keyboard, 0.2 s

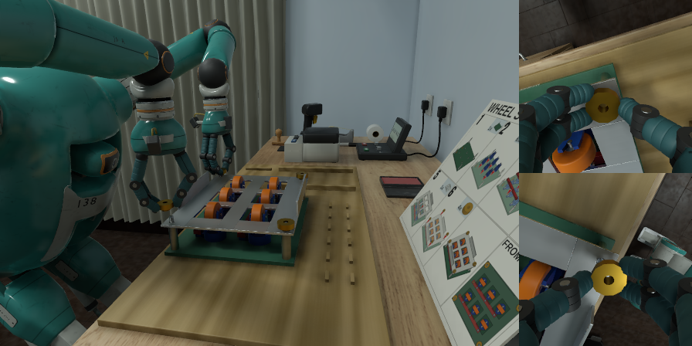R -175 214 563, -1 100 0, -97 -1 -23, 19, tips 0 -18 145, 12 19 146, -12 18 146. L -109 234 838, 1 100 -2, 53 1 84, 18, tips 0 18 145, 12 -17 146, -12 -17 146. Base. Camera 1083, -1 29 96, 100 4 0

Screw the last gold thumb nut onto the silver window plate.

R> w4 q18 x15 L> x15
